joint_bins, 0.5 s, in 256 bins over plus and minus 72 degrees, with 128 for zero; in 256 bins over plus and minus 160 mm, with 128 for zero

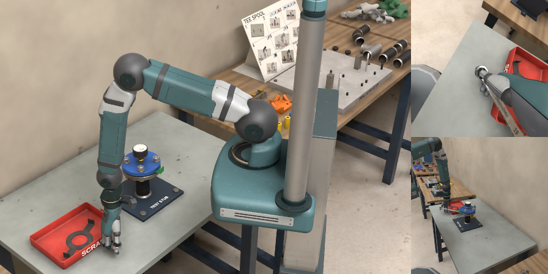R joints -2 65 107 9 -41, 437 0 33, -44 -41 -80, 58 54 -60, 0, tips 65 95 80, 23 80 105, 5 84 111. Torso joints 817. Base. Camera -81 1335 1333, 17 -82 -55, -98 -20 0

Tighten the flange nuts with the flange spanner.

128 128 128 128 128 0 127 128 128 127 118 122 128 117 122 128 128 128 128
